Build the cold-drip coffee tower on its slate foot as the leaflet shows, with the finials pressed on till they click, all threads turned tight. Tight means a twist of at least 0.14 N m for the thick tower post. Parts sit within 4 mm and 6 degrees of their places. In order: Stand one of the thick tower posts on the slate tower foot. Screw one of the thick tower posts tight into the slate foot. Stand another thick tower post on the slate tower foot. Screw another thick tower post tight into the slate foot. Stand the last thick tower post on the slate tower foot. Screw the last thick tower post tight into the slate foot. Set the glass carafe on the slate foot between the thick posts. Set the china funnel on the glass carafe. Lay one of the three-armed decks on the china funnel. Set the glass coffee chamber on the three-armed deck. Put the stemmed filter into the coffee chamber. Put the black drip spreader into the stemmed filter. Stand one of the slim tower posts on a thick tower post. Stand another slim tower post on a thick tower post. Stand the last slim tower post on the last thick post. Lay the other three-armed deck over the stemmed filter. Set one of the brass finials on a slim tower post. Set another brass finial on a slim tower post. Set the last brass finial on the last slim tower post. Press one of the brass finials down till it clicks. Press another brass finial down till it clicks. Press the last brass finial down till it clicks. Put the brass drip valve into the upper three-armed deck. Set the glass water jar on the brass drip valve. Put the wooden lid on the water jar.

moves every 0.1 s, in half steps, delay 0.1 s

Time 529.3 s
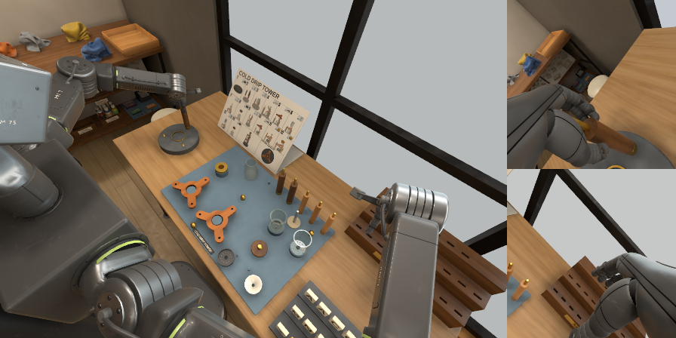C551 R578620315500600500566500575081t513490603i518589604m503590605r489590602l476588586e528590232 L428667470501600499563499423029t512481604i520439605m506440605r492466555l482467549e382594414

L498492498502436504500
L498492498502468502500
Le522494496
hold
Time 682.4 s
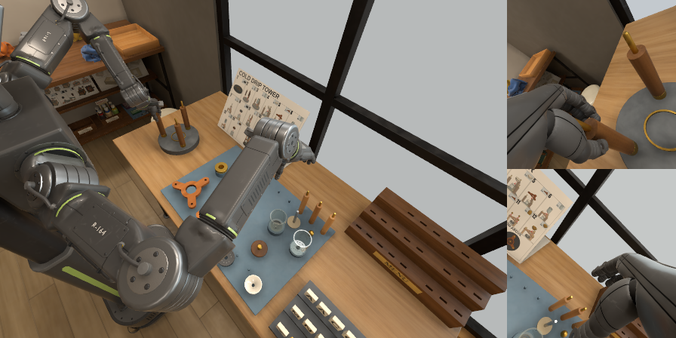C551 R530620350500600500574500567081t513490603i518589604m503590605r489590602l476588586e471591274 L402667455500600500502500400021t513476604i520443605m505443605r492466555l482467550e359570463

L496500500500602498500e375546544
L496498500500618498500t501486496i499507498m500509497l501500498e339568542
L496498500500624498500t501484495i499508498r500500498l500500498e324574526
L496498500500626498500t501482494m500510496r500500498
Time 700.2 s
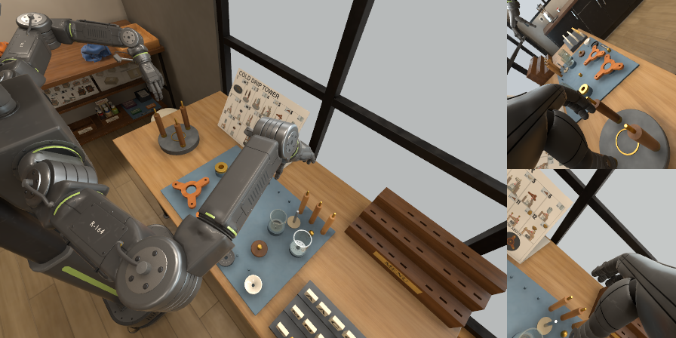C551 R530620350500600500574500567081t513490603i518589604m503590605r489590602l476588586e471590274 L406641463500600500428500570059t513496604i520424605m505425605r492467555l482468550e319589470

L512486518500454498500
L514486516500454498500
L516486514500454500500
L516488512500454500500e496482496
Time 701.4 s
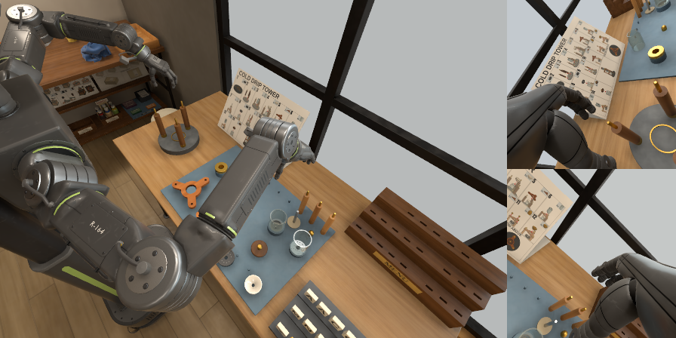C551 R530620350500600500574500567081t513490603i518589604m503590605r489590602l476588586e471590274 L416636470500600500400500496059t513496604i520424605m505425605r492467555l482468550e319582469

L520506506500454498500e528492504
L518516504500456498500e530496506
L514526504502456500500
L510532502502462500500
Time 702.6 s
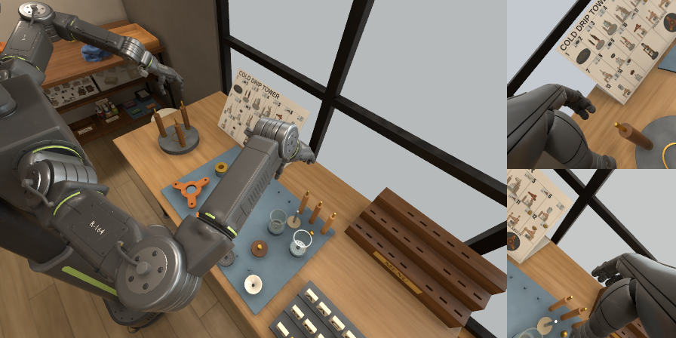C551 R530620350500600500574500567081t513490603i518589604m503590605r489590602l476588586e471590274 L421643471500600501411501454059t513496604i520424605m505425605r492467555l482468550e327582470

B499488502
B499480503
B499472504
B499465505
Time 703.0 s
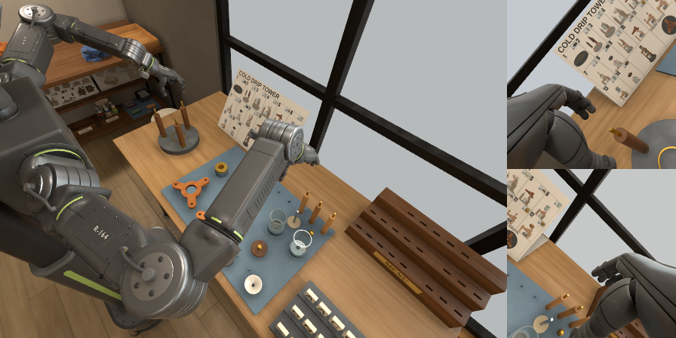C551 R534619346500600500574500568081t513490603i518589604m503590605r489590602l476588586e476590269 L424643466501600500411501453059t513496604i520424605m505425605r492467555l482468550e331582464

B498458505
B498452506
B498447507
B498443508
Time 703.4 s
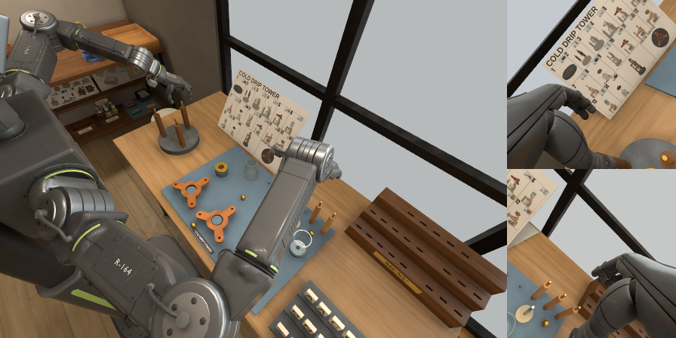C551 R548619334500600500572500569081t513490603i518589604m503590605r489590602l476588586e490590256 L435643452501600501412501452059t513496604i520424605m505425605r492467555l482468550e341582448

B497439509
B497436509
B498435509
B498434509
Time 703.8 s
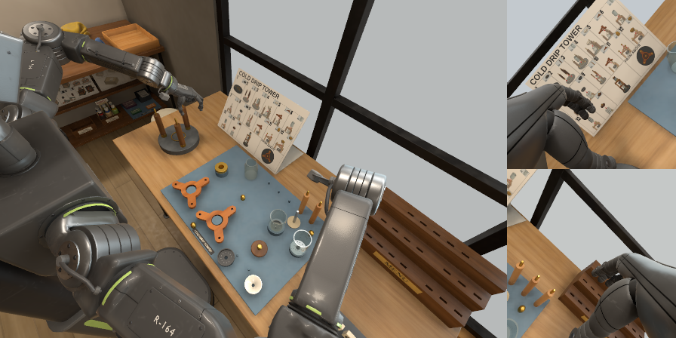C551 R565619318500600500571500571081t513490603i518589604m503590605r489590602l476588586e510590239 L450643433500600501414501450059t513496604i520424605m505425605r492467555l482468550e356582427

B497434509
B497435509
B498437509
B498440509
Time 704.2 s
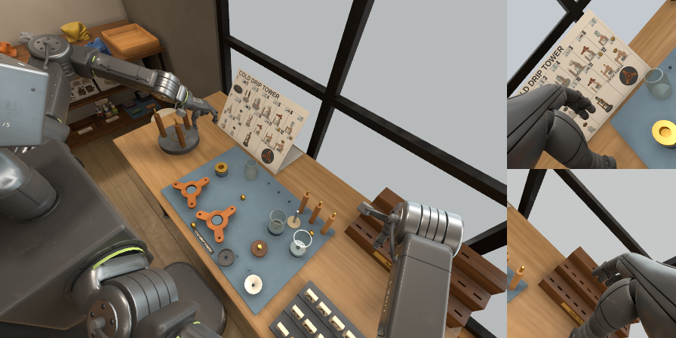C551 R584620302500600500569500573081t513490603i518589604m503590605r489590602l476588586e531590222 L466643414500600501415501447059t513496604i520424605m505425605r492467555l482468550e372582406

B498443508
B498448507
B498454506
B498460506
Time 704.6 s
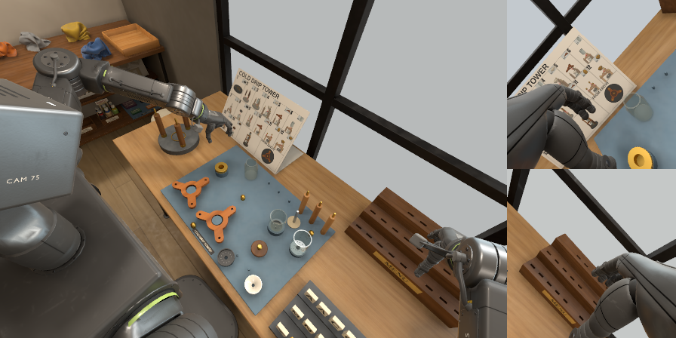C551 R600620290499600500567500574081t513490603i518589604m503590605r489590602l476588586e548590209 L479643399500600501416501445059t513496604i520424605m505425605r492467555l482468550e385582389

B499467505
B499474504
B499481502
B499489501
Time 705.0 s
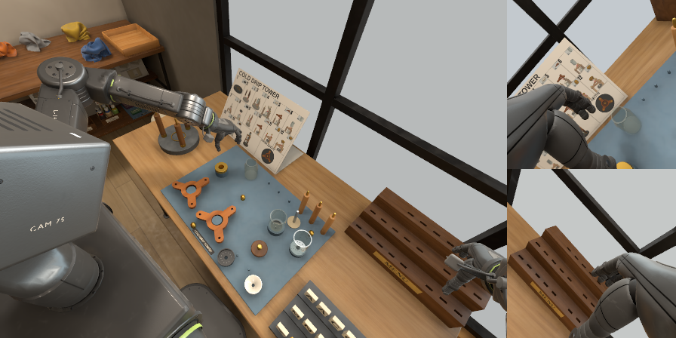C551 R608620283500600500566500575081t513490603i518589604m503590605r489590602l476588586e557590202 L486643391500600501417501444059t513496604i520424605m505425605r492467555l482468550e392582380

hold
hold
hold
hold
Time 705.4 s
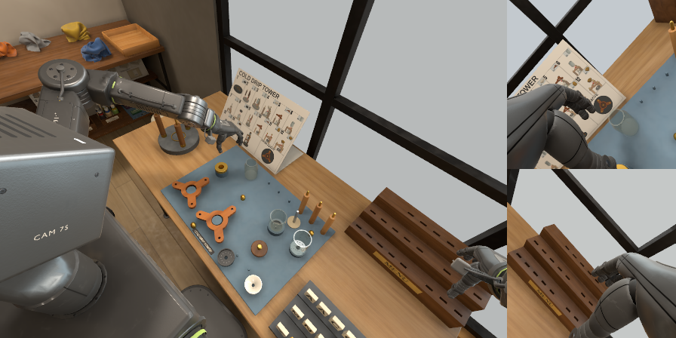C551 R608619284500600500566500575081t513490603i518589604m503590605r489590602l476588586e558590201 L486643391500600501417501444059t513496604i520424605m505425605r492467555l482468550e392582379

hold
hold
hold
hold
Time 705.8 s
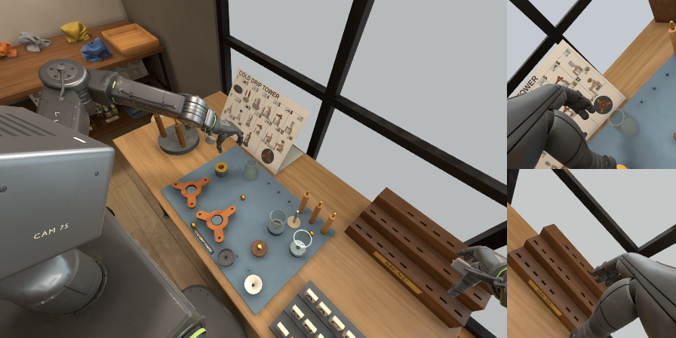C551 R608620283500600500566500575081t513490603i518589604m503590605r489590602l476588586e558590201 L486643391500600501417501444059t513496604i520424605m505425605r492467555l482468550e392582379

L508508508500496500500
L520522514500494500500
L536548523500488500500
L546570529500486500500
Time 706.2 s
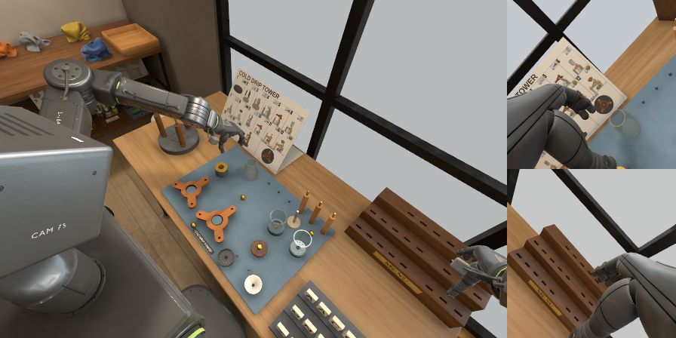C551 R608620283500600500566500575081t513490603i518589604m503590605r489590602l476588586e558590201 L489646393500600501419500442059t513496604i520424605m505425605r492467555l482468550e397582381

L553586535500482500500
L555592537500482500500e588536513
L553594535500482500500
L550590533500484498500
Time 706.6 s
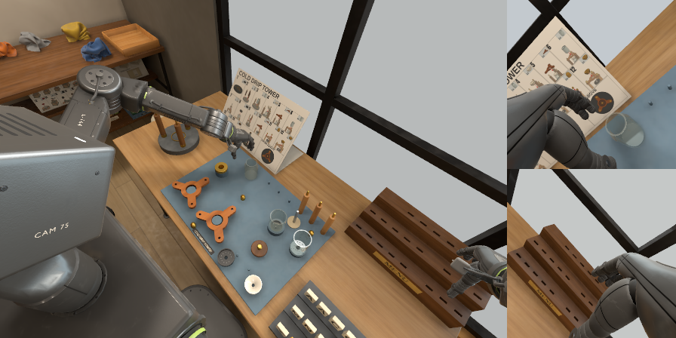C551 R608620283500600500566500575081t513490603i518589604m503590605r489590602l476588586e558590201 L499662399499600500425499433059t513496604i520424605m505425605r492467555l482468550e411588383

L540576525502486498500
L528558518502490498500
L514534510
hold
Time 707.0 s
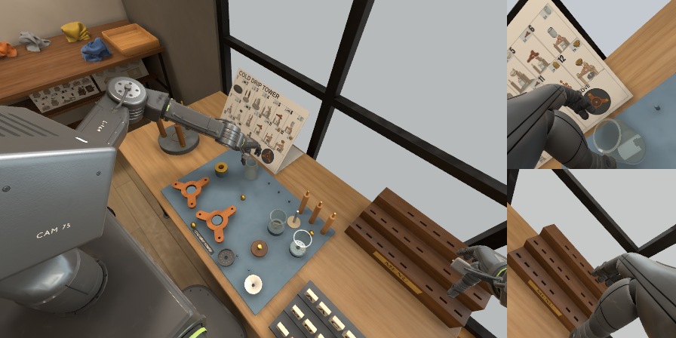C551 R608620283500600500566500575081t513490603i518589604m503590605r489590602l476588586e558590201 L505673403499600500430499429059t513496604i520424605m505425605r492467555l482468550e420595383

L498504502500498498500
hold
hold
L498512498
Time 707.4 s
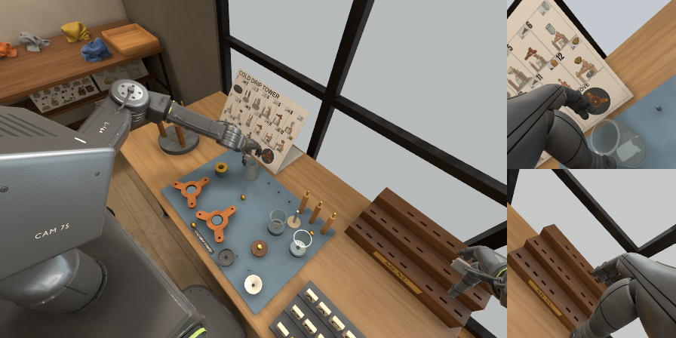C551 R608620283500600500566500575081t513490603i518589604m503590605r489590602l476588586e558590201 L505674403500600500431500428059t513496604i520424605m505425605r492467555l482468550e421596383

L498526498
L498536496
L498534498e516516500
L498522500
